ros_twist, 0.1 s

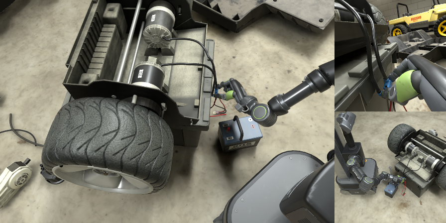R 526 -133 256, 70 44 -56, 62 -76 18, 9, tips 13 31 114, 19 61 112, 7 51 61, -12 48 55, -26 45 51. Camera 172 295 1119, 42 -23 -88, -63 -77 -10

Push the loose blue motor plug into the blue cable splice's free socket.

twist: {linear: {x: -0.013, y: -0.019, z: -0.019}, angular: {x: 0.00, y: 0.00, z: 0.00}}
gripper: {position: 0.000}
thumb: {thumb_x: 0.000, thumb_y: 0.000, thumb_z: 0.000}
index: {index_x: 0.000, index_y: 0.000, index_z: 0.000}
middle: {middle_x: 0.000, middle_y: 0.000, middle_z: 0.000}
ring: {ring_x: 0.000, ring_y: 0.000, ring_z: 0.000}
little: {little_x: 0.000, little_y: 0.000, little_z: 0.000}
